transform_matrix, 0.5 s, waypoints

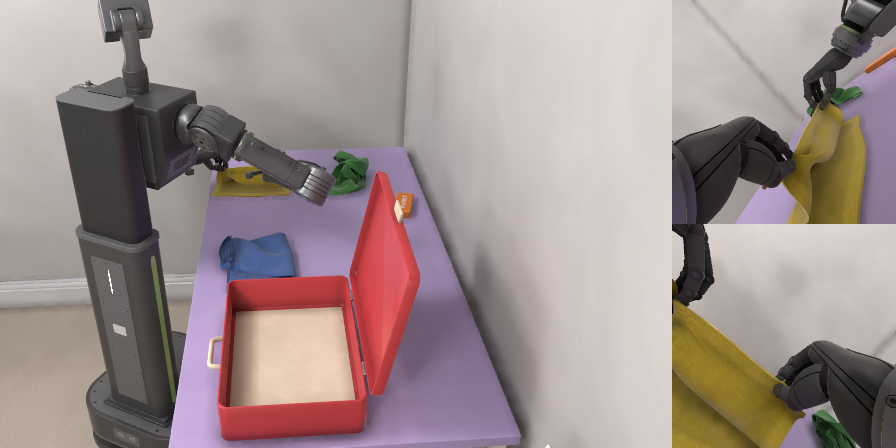R 475 -148 90, 55 29 -79, 69 38 62, 0, tips 14 38 102, 18 48 106, 3 49 107, -11 41 102, -24 43 92. L 399 -2 88, 51 -26 -82, -73 36 -57, 1, tips 15 -37 102, 18 -51 106, 3 -51 106, -11 -43 102, -24 -45 92. Base. Camera -1319 -1230 1097, 78 37 -51, 43 -90 0
right matrix: -0.472 0.692 0.545 0.475 0.881 0.376 0.286 -0.148 -0.007 0.616 -0.788 0.090; gripper: 0.000; thumb: 0.014 0.038 0.102; index: 0.018 0.048 0.106; middle: 0.003 0.049 0.107; ring: -0.011 0.041 0.102; little: -0.024 0.043 0.092
left matrix: -0.447 -0.734 0.511 0.399 -0.895 0.362 -0.262 -0.002 0.007 -0.574 -0.819 0.088; gripper: 0.001; thumb: 0.015 -0.037 0.102; index: 0.018 -0.051 0.106; middle: 0.003 -0.051 0.106; ring: -0.011 -0.043 0.102; little: -0.024 -0.045 0.092
base: 0.000 0.000 0.000

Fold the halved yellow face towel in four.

right matrix: -0.472 0.694 0.544 0.469 0.881 0.370 0.293 -0.151 0.002 0.618 -0.786 0.084; thumb: 0.015 0.054 0.094; index: 0.017 0.034 0.100; middle: 0.004 0.040 0.102; ring: -0.011 0.042 0.102; little: -0.023 0.044 0.092
left matrix: -0.448 -0.732 0.513 0.394 -0.894 0.361 -0.265 -0.004 0.009 -0.577 -0.817 0.083; gripper: 0.000; thumb: 0.015 -0.053 0.094; index: 0.017 -0.036 0.100; middle: 0.004 -0.043 0.102
